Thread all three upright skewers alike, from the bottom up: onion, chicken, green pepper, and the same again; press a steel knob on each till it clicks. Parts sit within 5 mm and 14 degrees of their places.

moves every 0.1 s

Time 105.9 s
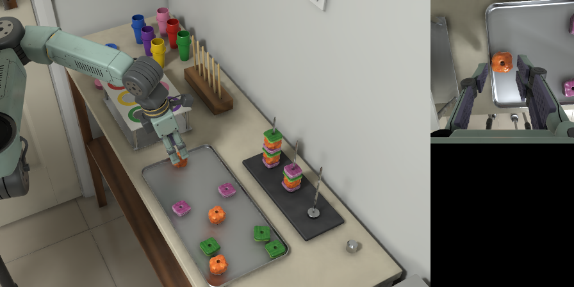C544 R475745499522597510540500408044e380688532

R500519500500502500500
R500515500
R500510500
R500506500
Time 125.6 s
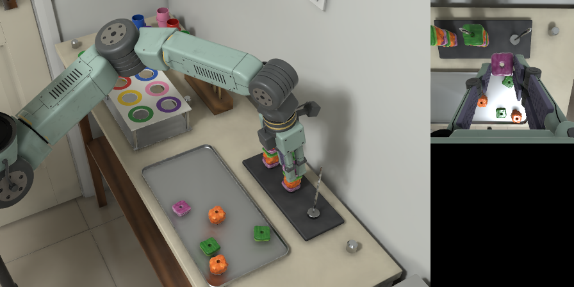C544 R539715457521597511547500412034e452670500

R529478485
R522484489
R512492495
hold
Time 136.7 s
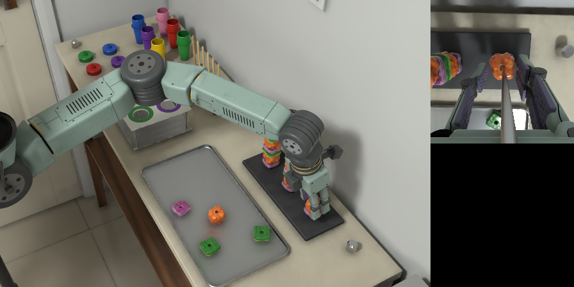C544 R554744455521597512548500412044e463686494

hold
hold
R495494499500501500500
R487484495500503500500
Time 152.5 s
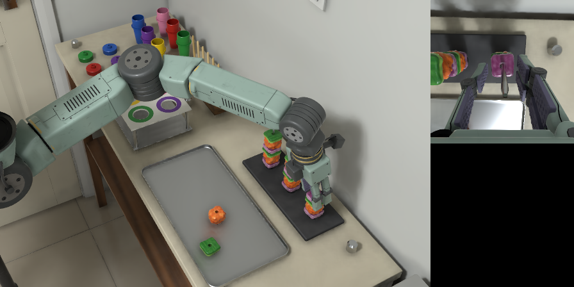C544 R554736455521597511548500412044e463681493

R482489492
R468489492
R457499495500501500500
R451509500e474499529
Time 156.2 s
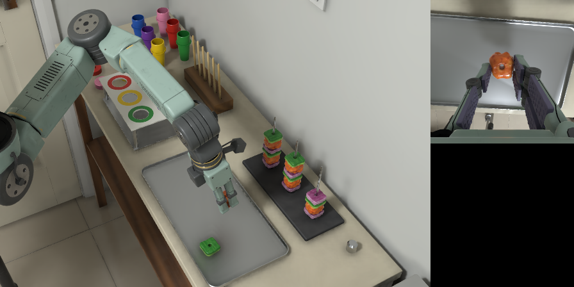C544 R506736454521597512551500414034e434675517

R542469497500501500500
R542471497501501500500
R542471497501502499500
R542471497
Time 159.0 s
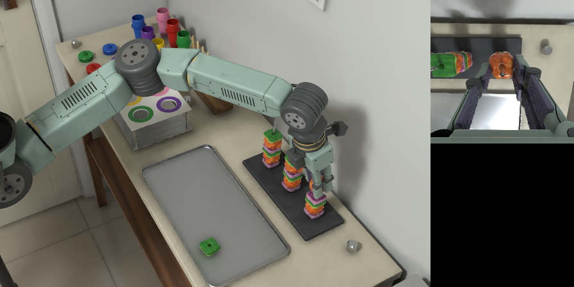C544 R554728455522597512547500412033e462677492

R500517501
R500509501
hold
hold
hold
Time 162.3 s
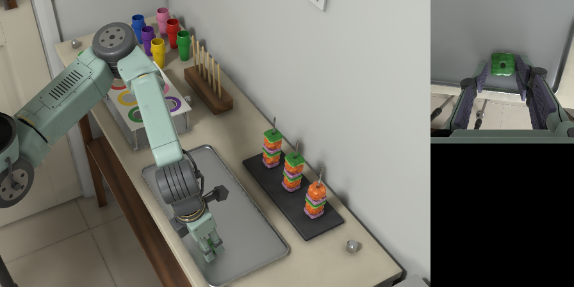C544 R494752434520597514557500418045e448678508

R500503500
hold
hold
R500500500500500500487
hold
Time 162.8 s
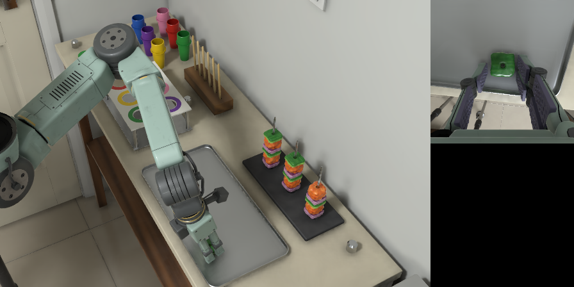C544 R494753434520597514557500418044e449678508

hold
hold
hold
hold
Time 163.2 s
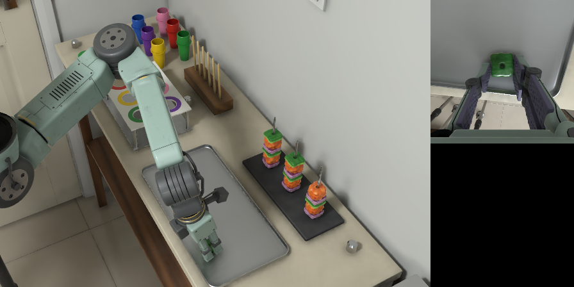C544 R494753434520597514557500418034e449678508

R501490501
R504472502
R514461505500501500500
R528461509500502500500e499499501
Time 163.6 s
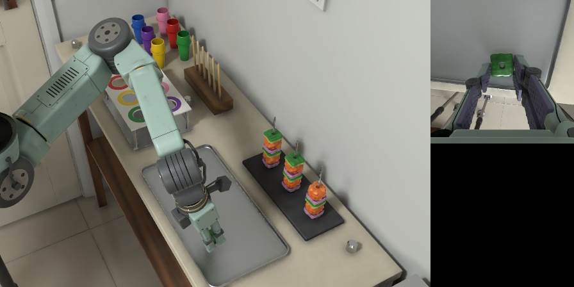C544 R497743435520597514556500417034e446674508

R539466512500502500500e507512500
R545470514500503500500
R546472515500503500500
R545472515500503499500
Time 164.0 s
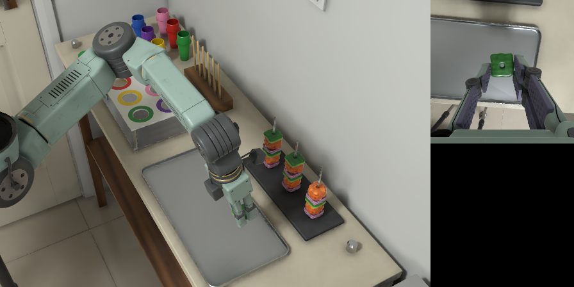C544 R515729440520597512553500415034e449676506

R546471515
R546472515501502499500
R546472515501503499500
R546472515
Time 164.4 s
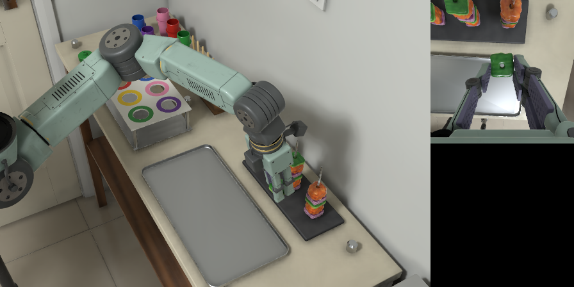C544 R534717447520597512550500413034e455673499

R541475514500502499500
R533480511501502499500
R520488507
R509494503
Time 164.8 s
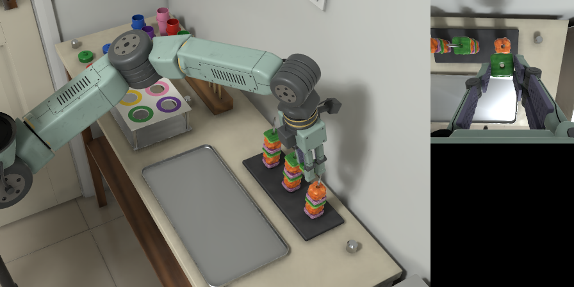C544 R547709451521597511548500412034e460671491

hold
hold
hold
hold
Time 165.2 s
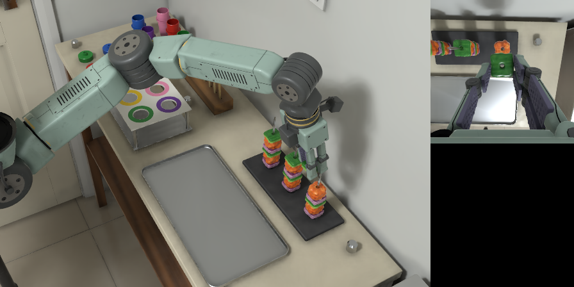C544 R548708452521597512548500412034e460671490

R509500504
R516501508
R515502507
R509502505
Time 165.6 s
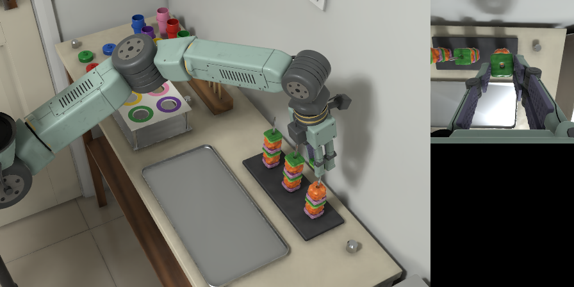C544 R553709454521597512548500412034e462672488

R504503502
R501505500
R500508500
R500511500
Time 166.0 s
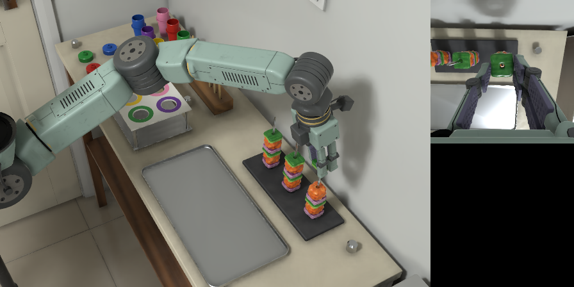C544 R554711455521597512548500412034e463673488

R500519500
R500526500
R500531501
R500529501
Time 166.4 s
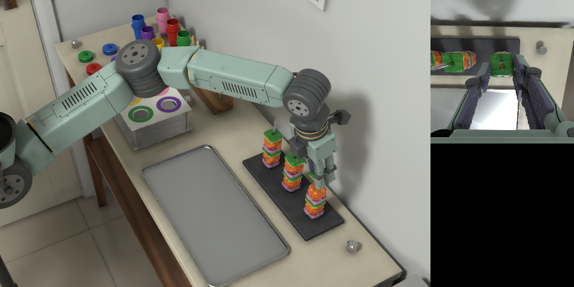C544 R554721455521597512548500412034e463677490

R500519500
R500510500
hold
hold
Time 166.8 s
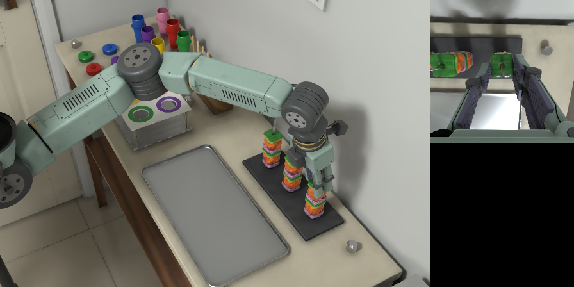C544 R554726455522597512548500412034e463680492

hold
R500499500500500500510
hold
R500500500
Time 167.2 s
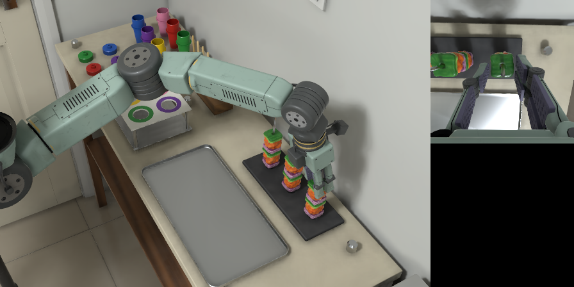C544 R554726455521597512548500412040e463680492

hold
R496493498
R489479494
R487477486500503500500
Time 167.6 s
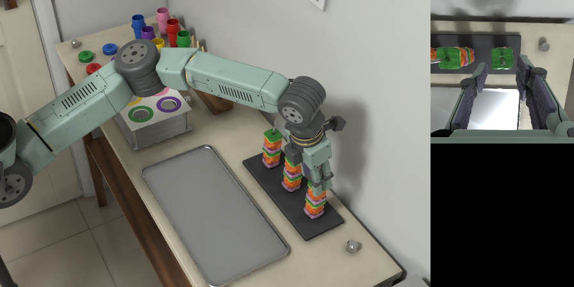C544 R552722454522597512548500412044e462677492

R491489477500506500500
R507504474500512501500
R527511476500520501500
R540516479500525500500
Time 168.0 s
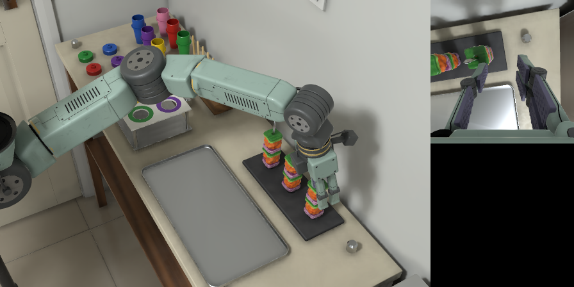C544 R557722443523597507526500404044e466678487

R545520479500528499500
R539527482500528499500
R529538485500528499500
R518541490500524499500
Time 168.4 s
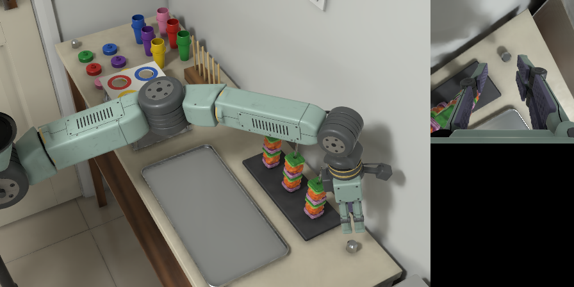C544 R572736435523597497486500401044e474687473

R510535493500519499500
R505522496500513499500
R502510498
hold
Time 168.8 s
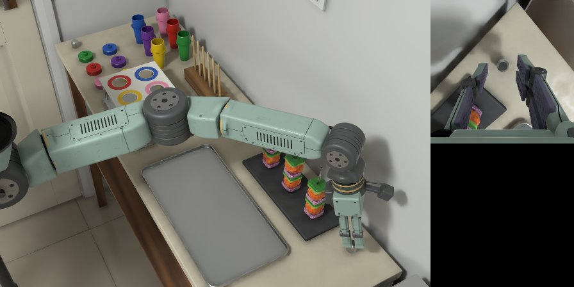C544 R574744434523597493471500404044e476693472

R500500500
hold
R500505500500500500489
R500514500
R500520500
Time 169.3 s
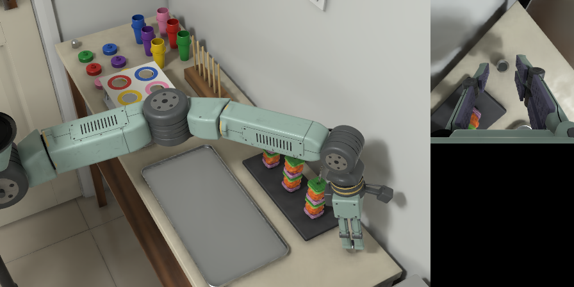C544 R574746434523597493471500404037e476695472

R500520501
R500516500
R500509500
R500505500
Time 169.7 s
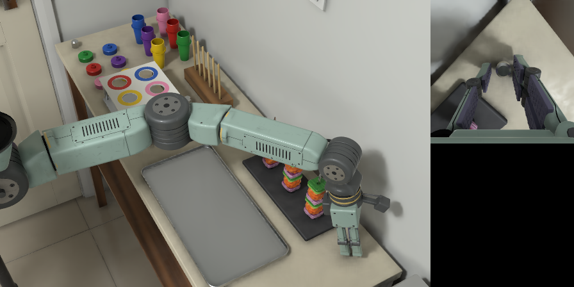C544 R574753434523597493471500404033e476698473

R500502500
hold
hold
R500500500500500500479
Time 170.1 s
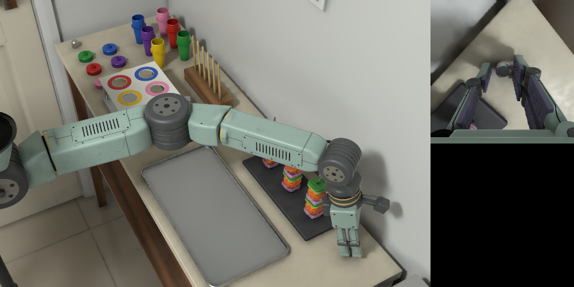C544 R574753434523597493471500404033e476698473

R500500500
hold
hold
hold
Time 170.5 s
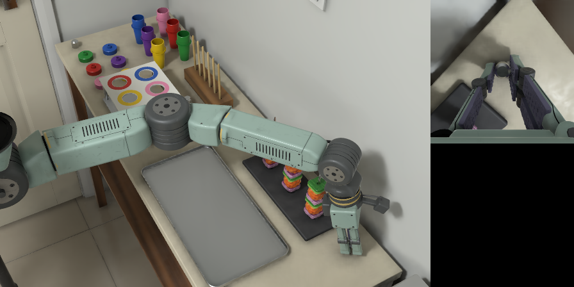C544 R574753434523597493471500404022e476698473

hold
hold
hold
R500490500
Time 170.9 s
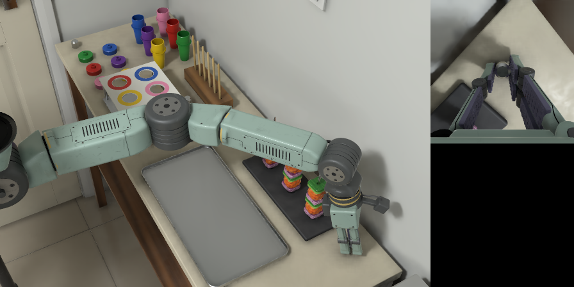C544 R574753434523597493471500404021e476698473

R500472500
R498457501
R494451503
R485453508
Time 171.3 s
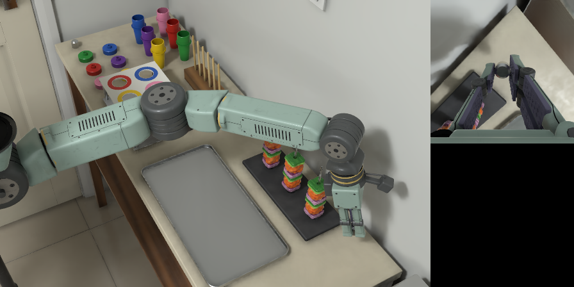C544 R572735435524597493471500404022e475691473

R474459514
R466468518e480487538
R461475521499500501500e477490541
R458478522
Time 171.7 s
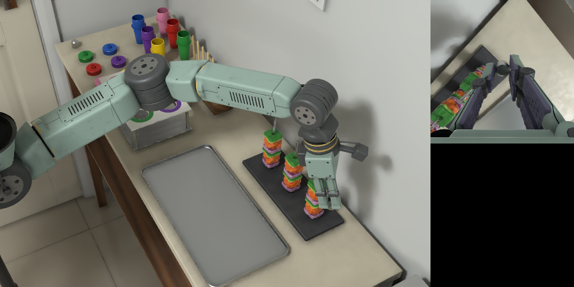C544 R557722443524597493471500404022e467683488

R457478523
R467477525
R483474528
R501477526
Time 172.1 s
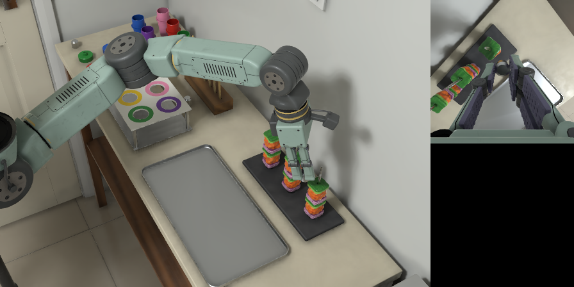C544 R546711454524597493471500404021e456678500

R514484519
R516491511
hold
hold
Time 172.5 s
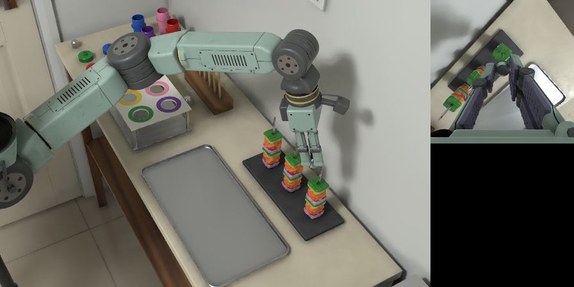C544 R551708458523597492471499404021e458677497

hold
R500496500
R502492500
R507493498
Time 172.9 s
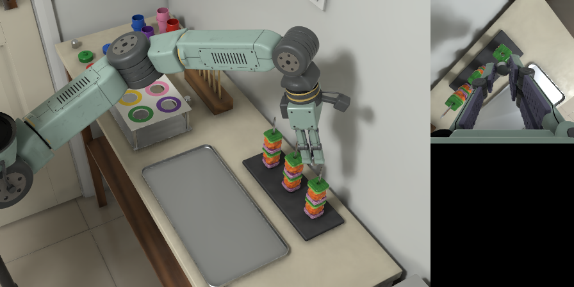C544 R551706458523597493471500404021e458676497

R512498496
R512502496
R508503498
R503503499
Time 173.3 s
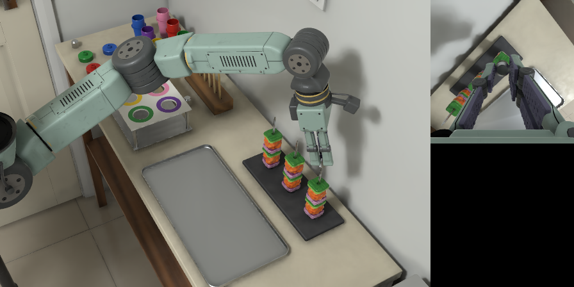C544 R555706456523597493471500404021e461676492

R501505500
R500508500
R500509500
R500508500
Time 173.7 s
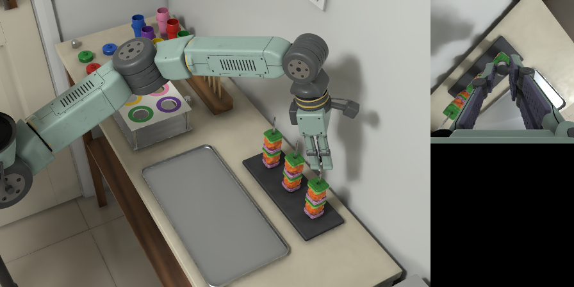C544 R555709456523597493471500404021e461677493

R500507500
hold
hold
hold
R501505501
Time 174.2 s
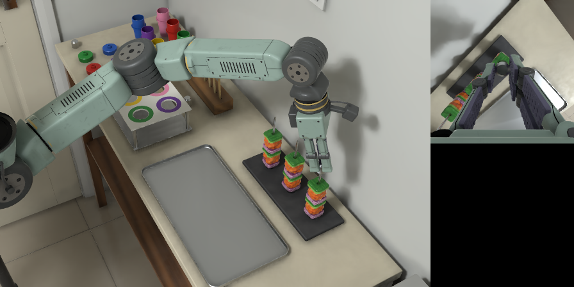C544 R555711456523597493471500404021e461678494

R500510501
R500513501
R501517501
R501517501
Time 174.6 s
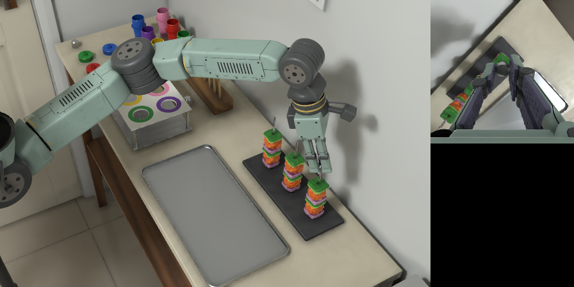C544 R555712456525596492471500404021e460679495

hold
hold
R501509501
R501504501
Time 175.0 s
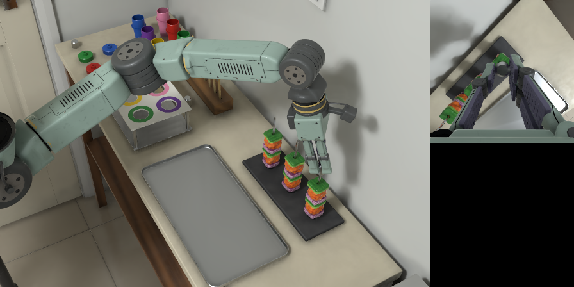C544 R555712456524597493471500404021e461679495

R501501501
R501498501
hold
hold
R500500500
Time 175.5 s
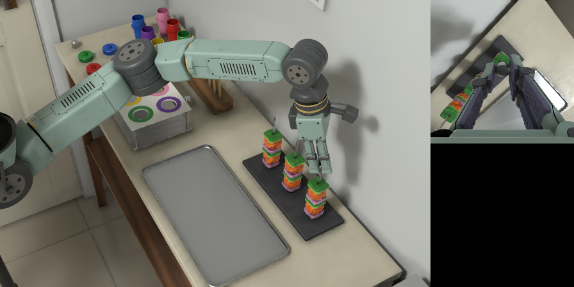C544 R555712456523597493471500404021e461678494

hold
hold
hold
R500500500500500500512
hold
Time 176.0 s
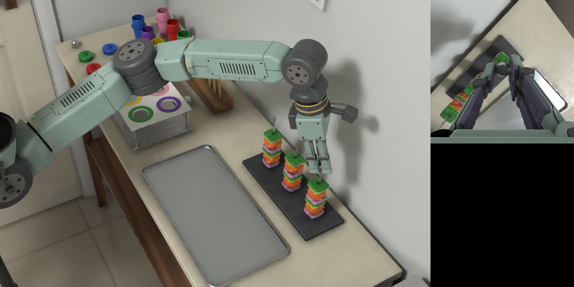C544 R555712456523597493471500404021e461678494

hold
R500500500
R499499501
R494490507
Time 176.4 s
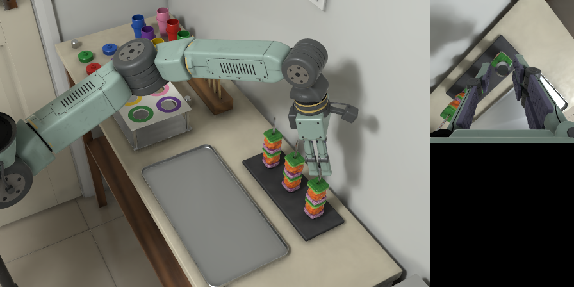C544 R555712456523597493471500404033e461678494

R487478516501501500500
R476481527501503501500
R467494536501505503500
R462504541501506504500
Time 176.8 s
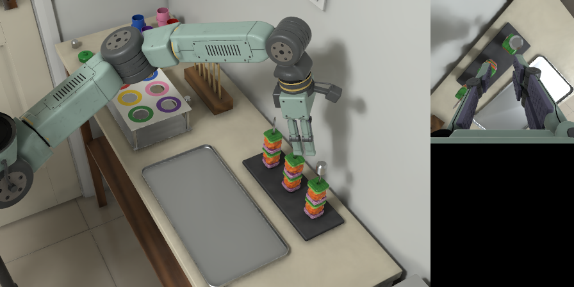C544 R545706467521597493467501405033e453675502

R462506541501506504500
R462505540501506504500
R462506542501506504500
R462506541501506503500
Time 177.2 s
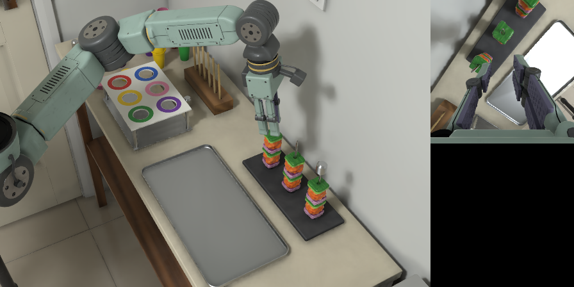C544 R529708484516598493459501409033e439677515

R461506541501506503500
R462505540501506504500
R462506541501506504500
R462506541502506504500e462496513
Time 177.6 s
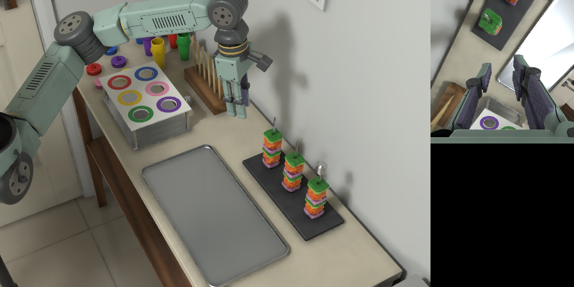C544 R515710499512599494452500412033e423680525

R462505541502506503500e462494511
R463504540502506503500
R462506541501506504500e465499508
R462506541502506504500e463492504
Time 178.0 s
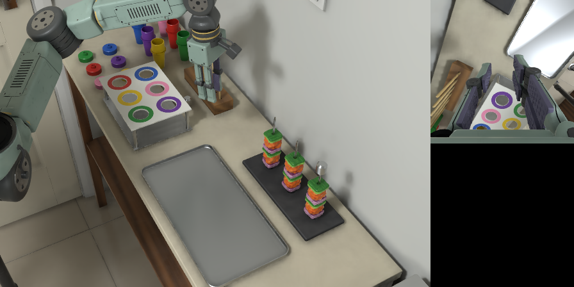C544 R499712517508600495444501417033e406679529

R462505541502505503500e464494503
R462505541502505502500e467500503
R462506541502506503500
R461505541503506503500e470499500
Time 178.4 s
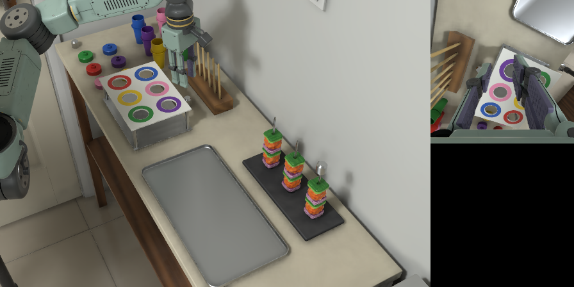C544 R480715537503600498437500423033e392678530

R462505540502506503500e471490496
R462505540502506503500
R462505541503506503500
R462505541503506502500
